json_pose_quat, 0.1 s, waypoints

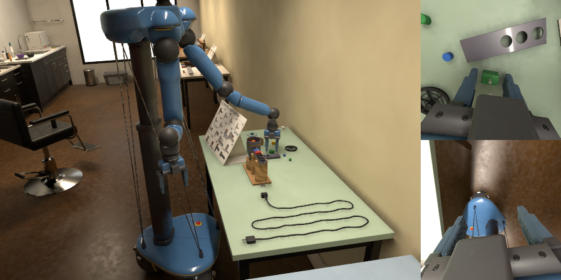R 136 -520 189, 0 0 -100, -82 -58 0, 94. L 570 183 28, -2 -14 -99, -99 17 0, 48. Base. Camera 461 -1629 886, -13 91 -40, 99 12 -5
{"right": {"position": [0.136, -0.520, 0.189], "rotation": [0.000, -0.888, 0.460, 0.001], "gripper": 0.094}, "left": {"position": [0.570, 0.183, 0.028], "rotation": [0.053, 0.644, -0.762, 0.044], "gripper": 0.048}, "base": [0.000, 0.000, 0.000]}

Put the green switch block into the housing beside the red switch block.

{"right": {"position": [0.135, -0.520, 0.189]}, "left": {"position": [0.570, 0.183, 0.029], "rotation": [0.053, 0.643, -0.763, 0.043]}}
